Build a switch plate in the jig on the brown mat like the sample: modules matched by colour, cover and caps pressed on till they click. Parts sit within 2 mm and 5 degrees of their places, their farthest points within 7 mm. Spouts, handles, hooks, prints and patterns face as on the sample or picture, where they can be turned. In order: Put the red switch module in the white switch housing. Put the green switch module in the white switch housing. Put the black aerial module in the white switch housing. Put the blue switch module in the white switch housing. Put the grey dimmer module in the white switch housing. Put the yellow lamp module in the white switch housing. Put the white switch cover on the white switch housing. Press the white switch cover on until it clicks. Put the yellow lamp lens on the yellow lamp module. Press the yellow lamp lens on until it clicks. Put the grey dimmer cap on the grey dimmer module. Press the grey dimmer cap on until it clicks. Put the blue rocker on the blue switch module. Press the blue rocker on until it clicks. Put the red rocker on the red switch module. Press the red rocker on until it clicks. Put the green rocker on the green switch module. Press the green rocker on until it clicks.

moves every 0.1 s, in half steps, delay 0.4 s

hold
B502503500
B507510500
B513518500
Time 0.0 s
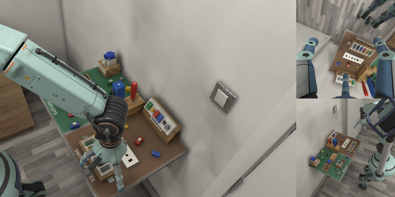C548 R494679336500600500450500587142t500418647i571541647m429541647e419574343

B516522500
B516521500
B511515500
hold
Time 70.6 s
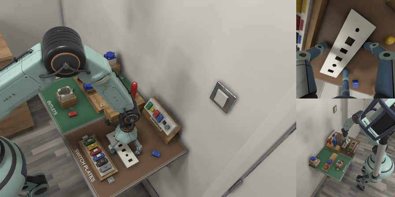C548 R507740390500600500582500557104t500440647i552530647m448530646e459606377

Rt500509499i493496500m506496500
Rt500514498i491493499m508494500
Rt500519496i488491498m511491499
Rt500522494i486488496m513488498
Rt500523493i485485496m514485497
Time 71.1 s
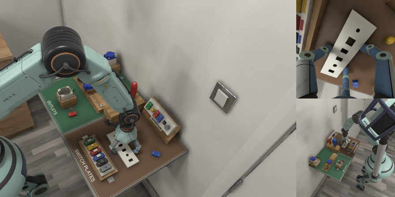C548 R507740390500600500582500557078t500454647i541525647m459525647e459606377

Rt500524493i485482495m515482496
Rt500525493i485479495m516479495
hold
hold
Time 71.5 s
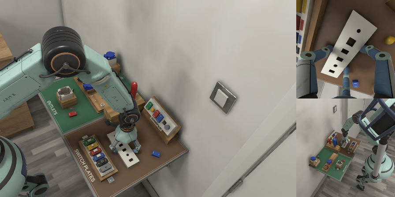C548 R507740390500600500582500557075t500457647i539525647m461525647e459606377

R498486501500502500500
R497470499500506500500
R493454499500518500500
R487450500500532500500
R481454498500548500500
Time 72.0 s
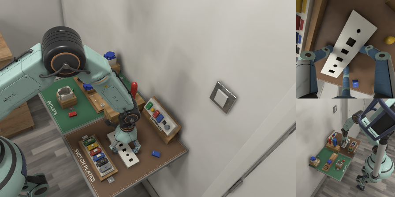C548 R507739390500600500582500557073t500457647i538524647m462524647e458605377

R476468497500560500500
R474478498500568500500
R472488499500568500500
R472494499500566500500
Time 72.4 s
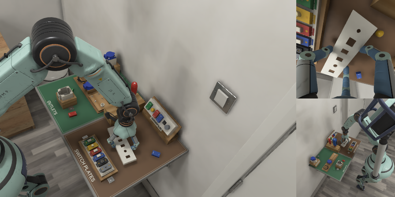C548 R504729390500600500593500536073t500457647i538524647m462524647e452598375

R474496498501566502500
R475496495501566502500
R474498493500566500500
R476498492500566500500
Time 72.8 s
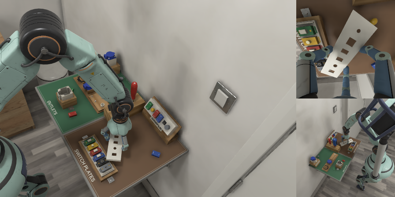C548 R498726389501600500599499486073t500457647i538524647m462524647e448594374

R478498491500566500500
R477498490500566500500
R478498489500566500500
R479498486498568501500
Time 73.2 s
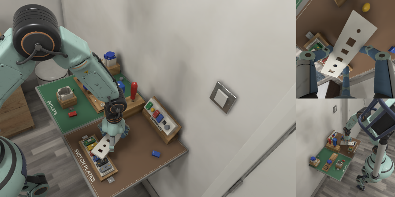C548 R492725388500600500580500440073t500457647i538524647m462524647e445591374

R481498485498566501500
R480498483500566500500
R482498482500566500500
R481498481500568500500
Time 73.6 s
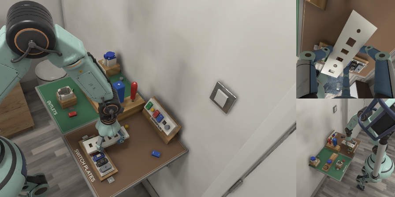C548 R487725386500600500540500408073t500457647i538524647m462524647e443589373

R483498480500566500500
R485498479500568500500
R485498479500568500500
R483500480500566500500
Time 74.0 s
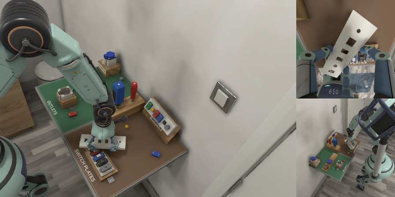C548 R483724382500600500490500400073t500456647i538524647m462524647e441587371

R483502480497562499500
R486506482497554499500
R490508485500542500500
R494512492500526500500
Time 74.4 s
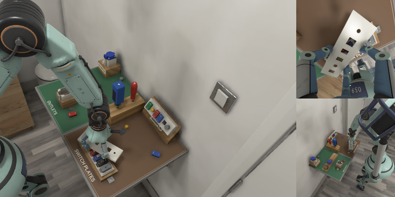C548 R480724378500600500448500415073t500456647i538524647m462524647e440586369

R498514496500512500500
R499510498
hold
hold
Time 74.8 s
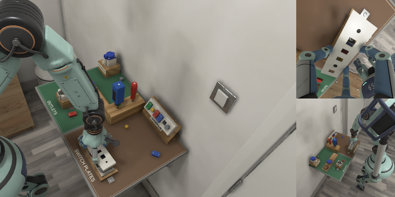C548 R477726374500600500420500439073t500456647i538524647m462524647e439585368

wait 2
R501504502503500501500
R503508501504500503500
R503510501
R500510500
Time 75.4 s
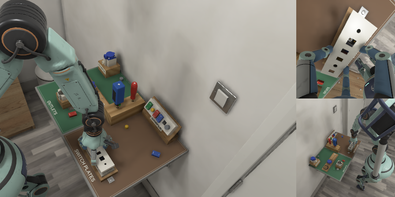C548 R477727374500600500419500442073t500456647i538524647m462524647e441586368

R500510500
R500510500
R500510500
R500508500
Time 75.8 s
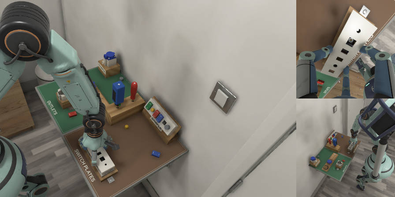C548 R477729374499600501419500442073t500456647i538524647m462524647e443588368

R500508500
R500506500
R500504500
R500504500
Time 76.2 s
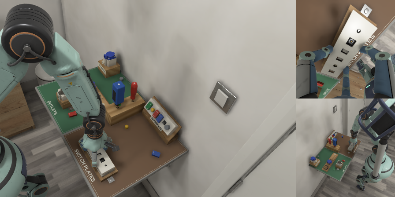C548 R477731374499600501419500442073t500457647i538524647m462524647e445589368

hold
hold
hold
Rt500502500i499498500m500498500
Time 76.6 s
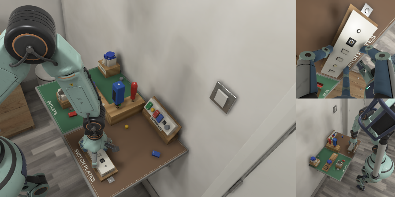C548 R477732374499600501419500442073t500457646i538524647m462524647e445590368

Rt500501500i500499500m500499500
Rt500499500i501500500m499500500
Rt500498500i502501500m498501500
Rt500496500i504502500m496502500
Rt500489500i510504500m489504500
Ri510504500m489504499
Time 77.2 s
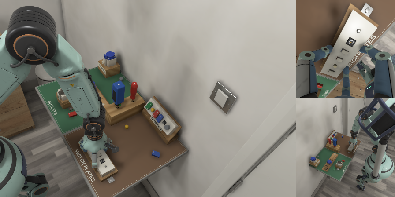C548 R477733374499600501419500442077t500454647i540526647m461525647e445590368

Rt500494500i506501500m493502499
Rm498500500
Ri499499500m501499500
hold
hold
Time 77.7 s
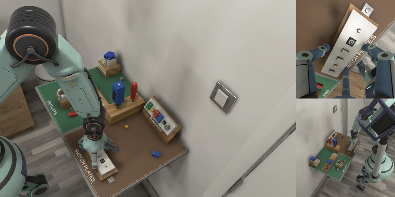C548 R477733374499600501419500442094t500445647i547529647m453528647e445590368

hold
R500494500
R500488500
R500484500499500498500
R501484502
R502488504497500499500
R505492504
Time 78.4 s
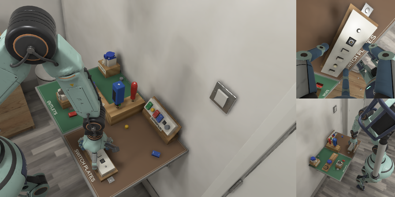C548 R477732374499600501419500442096t500444647i549528647m451529647e444589368

hold
hold
hold
Rt500522500i482489500m518489500
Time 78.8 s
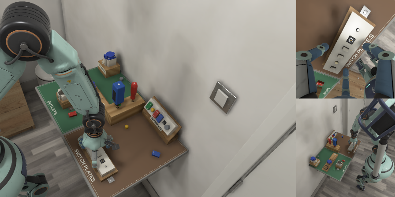C548 R478729374500600500419500442096t500444647i549528647m451529647e442587368

Rt500527501i482489501m518489501
Rt500527499i483490500m517490500
Rt500515499i484491499m516491499
Rt500507499m512493499
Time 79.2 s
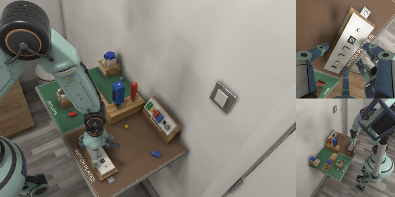C548 R478728375500600500419500442090t500447647i546527647m454527647e442587368

hold
hold
hold
hold
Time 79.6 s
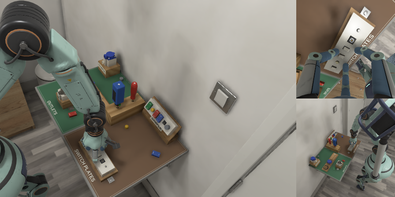C548 R478728375500600500419500442040t500474647i525515647m475515647e442587368

R500506500
R500510500
R500512500
R500510500
R500514500i499499500
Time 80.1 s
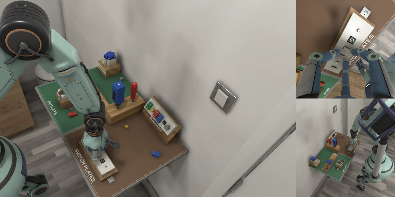C548 R478729375500600500419500442034t500475647i522513647m479512647e442587368

R500518500
Ri498498501m499500501
R500518500t500500501i498497501
Ri498496501m499499502
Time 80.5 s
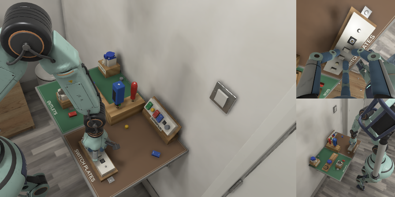C548 R478730375500600500419500442034t500475646i522513646m479512646e443588369

Rt500500502
hold
Rt500500499i500499500m499500500
R500516500t500500499
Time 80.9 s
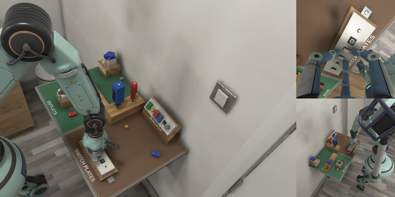C548 R478730374500600500419500442034t500475646i522513646m479512646e444589369

R500506500i500499500m499500500
R501494502i499499500m501500500
R502482504t500508497i490494496m510494496
R504476507500498500500t500516493i480489489m520489489
R517482525500490500500t500520491i476486486m524486486
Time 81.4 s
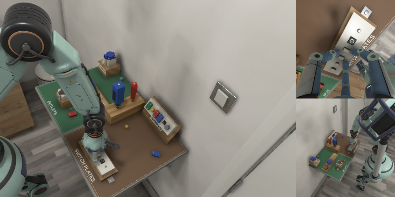C548 R478730374500600500419500442034t500475646i522513646m479512646e443589369

R534490548500482500500t500495503i506504504m494504504
R547496570500474500500i514508508m486508508
R555500584500470500500
R559504589502468499500
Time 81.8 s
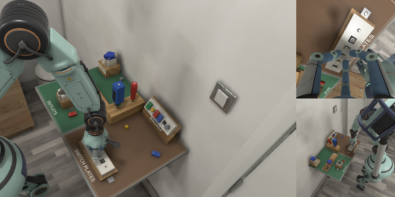C548 R479727376500600500419500441008t500486642i509506641m491505641e441587369

R560506590502466499500
R559508589502468499500
R558508585502470499500
R549510574500472500500
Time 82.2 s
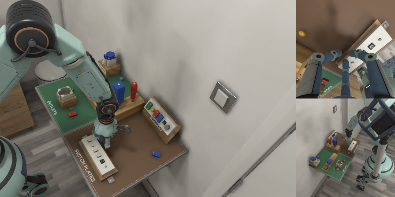C548 R488726389500600499431499428025t500479646i518510646m483510646e444590375

R539512559500478500500
R526512538502486499500
R515512521502492499500
R507506510
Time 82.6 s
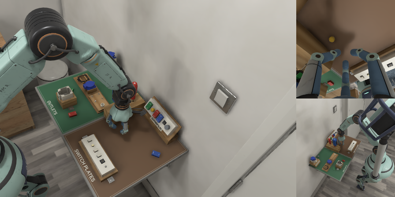C548 R502727411500600499453500412030t500477647i520511647m480511647e451602386

hold
hold
hold
hold
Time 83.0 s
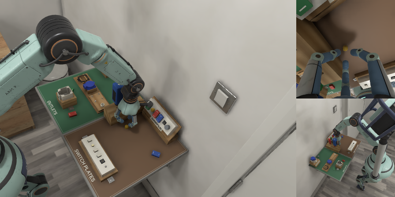C548 R508729418500600499462499408030t500477647i520511647m480511647e453606388

R499508498502506499500
R498516496503512501500
R498528496504516503500
R498534496504516503500
R499534498504510503500
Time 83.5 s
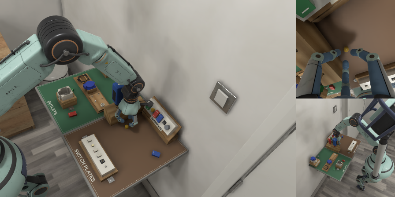C548 R508730418500600500460500408030t500477647i520511647m480511647e454607389

R499528498504502503500
R499520498504500503500
R500512500503500501500
R501506502
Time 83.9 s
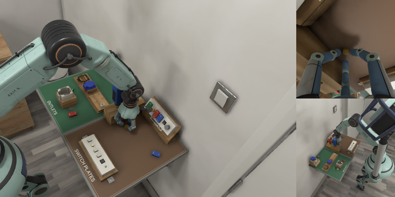C548 R507737418498600503451502413030t500477647i520511647m480511647e457610389

hold
R500502500
hold
Rt500505500i496497500m504498500
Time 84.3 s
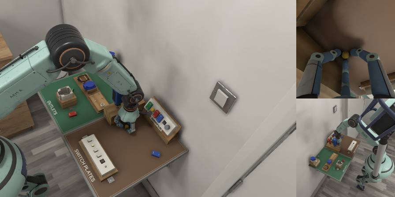C548 R507740417497600505451503413030t500477647i520512647m480511647e458612389

hold
Rt500505500m504498500
Rt500505500i496498500m505498500
Rt500505500i496498500m504498500
Rt500505500i496498500m504497500
Ri498499500m505497500
Rt500510495i487493493m513492493
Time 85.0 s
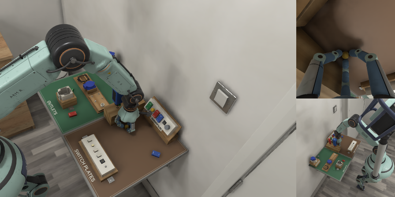C548 R507740417498600505451503413021t500482647i516509646m484509647e458612389

Rt500521487i475485482m526485481
Rt500528480i466480470m534481469
Ri467481472m533481471
Rt500526483i467481472m532481472
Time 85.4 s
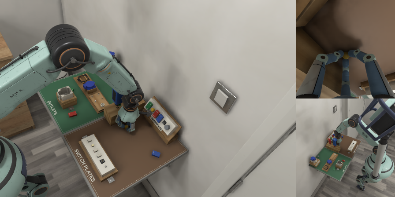C548 R507740417498600505451503413015t500486647i514508647m486508647e458612389

Rt500525483
hold
hold
R499490498501498502500
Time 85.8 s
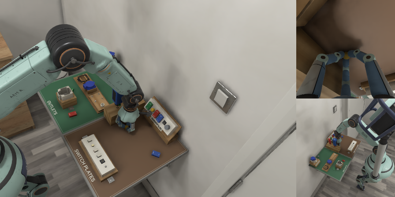C548 R507740417497600505451503413011t500488645i513507646m489507646e458612389

R497480495501494502500
R491478482500480500500
R483480468500464500500
R477478456500450500500
R472480447500440500500
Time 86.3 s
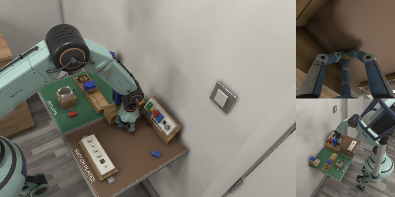C548 R507739417497600505452503412011t500488645i513507646m489507646e457611388

R470484446500436500500
R468484447498434501500
R464484451498432501500
R460486453500434500500
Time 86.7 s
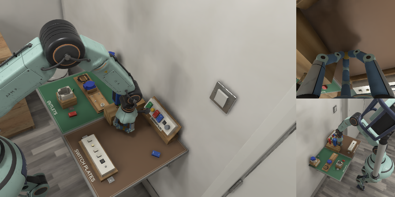C548 R503734410496600504480503402011t500488645i513507646m489507646e454604383

R456486458500434500500
R453484461498434501500t500525484i466481471
R449484466498434501500
R446484469499436503500
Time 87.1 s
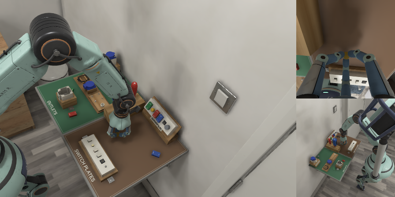C548 R495731398495600502530503405011t500488645i513507646m489507646e450597378

R448486473499440503500
R450490474500442500500
R459496478500452500500
R469502484498464501500
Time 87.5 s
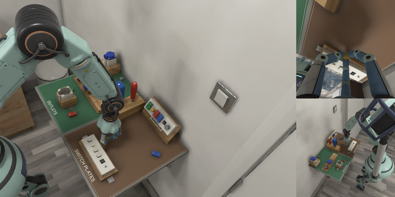C548 R484727390495600499572503430011t500488645i513508646m489507646e444590375

R482510491499478503500
R492514497
R499510498500498500500
R500504500
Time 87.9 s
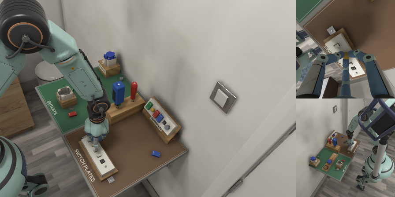C548 R474726385496600497593502464011t500488645i513508646m489507646e439586374

hold
hold
hold
R500502500
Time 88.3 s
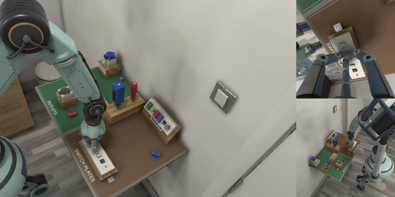C548 R473728384496600496596503471011t500488645i513508646m489507646e440587374

R502504499
R502506499
R500504500
R500504500
R500504500t501524484m532482472
R500504500
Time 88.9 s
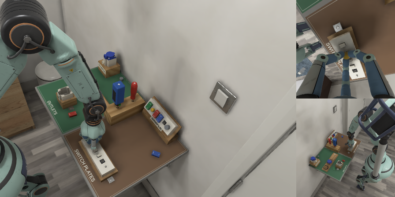C548 R473728384496600496595503470011t500488645i513508646m489507646e441588374

hold
R500502500
hold
R500500500
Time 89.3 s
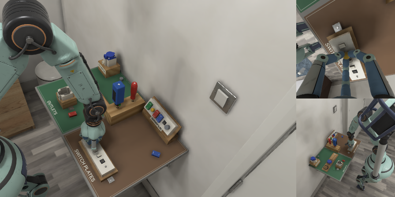C548 R473729384496600496595503470011t500488645i513507646m489507646e441588374

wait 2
Rt501513493i480490487m518490488
Rt500499500i499500500m501500500
Rt500498500i502501500m498501500
Rt500497500i503501500m498502500
hold
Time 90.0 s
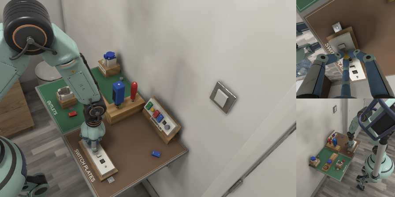C548 R473730384496600496595503470011t500488645i513507646m489508646e441589375

Ri501501500
hold
Rt500498500i499500500m498500500
Ri499500500
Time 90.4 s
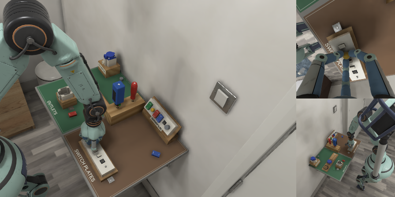C548 R473730384496600496595503470017t500485646i516509646m486509646e441589375

Rt500497500i500500501m498500500
R500496500t500498501
R500492500i501500500m499500500
R500486500504500498500
